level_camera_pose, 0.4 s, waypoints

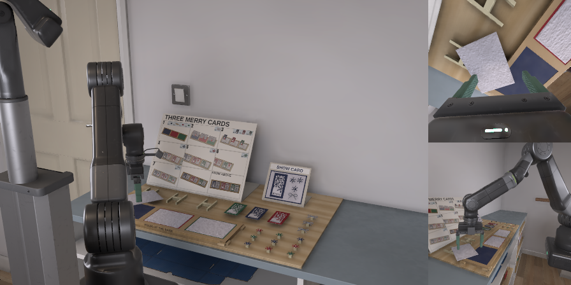R -289 701 1636, 0 100 0, 21 0 -98, 101. Base. Camera 756, 0 30 95, 100 2 0
R428675659500600500521500402101 B500500500

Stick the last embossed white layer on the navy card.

R434676669500600500548500412110
